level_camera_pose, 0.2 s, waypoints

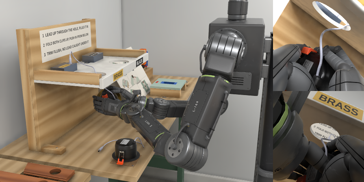R -112 411 1249, -93 35 -6, -36 -92 18, 71, tips 6 -2 104, 15 79 106, 4 83 106, -10 85 103, -24 87 86. L -111 411 1280, -10 13 99, 98 17 7, 81, tips 15 18 99, 18 -104 95, 3 -94 103, -11 -95 99, -23 -92 83. Base. Camera 588, 0 28 96, 100 1 0
R472603562407535494464408518071t500500500i500500500m500500500r500500500l500500500 L472603570490513599598517507081t500500500i500500500m500500500r500500500l500500500 B500500500

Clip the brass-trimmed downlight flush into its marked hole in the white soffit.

R472603562407536493464409517056t502534499i500485501m501487500r502494501l500499500 L473602563490514599598517507081t499501499i500504502
